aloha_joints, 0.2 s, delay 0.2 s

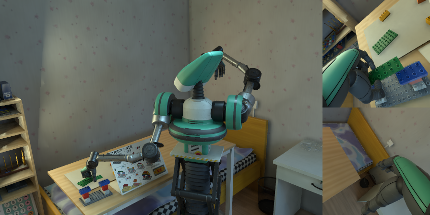R joints 121 16 -81 70 -98 95 -128, 528 -21 642, 0 0 -100, 100 0 0, 96, tips 15 -12 123, 21 106 124, 4 106 125, -13 107 122, -28 104 102. L joints -46 -5 98 85 74 -62 -48, -235 619 112, 2 -1 -100, -46 -89 0, 16, tips 17 -26 107, 17 -68 108, 6 -45 63, -10 -43 56, -22 -42 51. Torso joints 411. Base. Camera -1400 -326 971, 89 35 -27, 36 -93 -4
[-0.804, -0.095, 1.709, 1.476, 1.293, -1.085, -0.834, 0.16, 0.017, -0.026, 0.107, 0.017, -0.068, 0.108, 0.006, -0.045, 0.063, -0.010, -0.043, 0.056, -0.022, -0.042, 0.051, 2.109, 0.287, -1.413, 1.213, -1.717, 1.652, -2.231, 1.00, 0.015, -0.012, 0.123, 0.021, 0.106, 0.124, 0.004, 0.106, 0.125, -0.013, 0.107, 0.122, -0.028, 0.104, 0.102, 0.411, 0.000, 0.000, 0.000]

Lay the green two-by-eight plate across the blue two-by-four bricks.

[-0.771, -0.105, 1.759, 1.452, 1.310, -1.151, -0.958, 0.01, 0.017, -0.033, 0.103, 0.018, -0.060, 0.105, 0.006, -0.045, 0.063, -0.010, -0.043, 0.056, -0.022, -0.042, 0.051, 2.108, 0.288, -1.413, 1.215, -1.717, 1.651, -2.230, 1.00, 0.015, -0.012, 0.123, 0.021, 0.106, 0.124, 0.004, 0.106, 0.125, -0.013, 0.107, 0.122, -0.028, 0.104, 0.102, 0.411, 0.000, 0.000, 0.000]
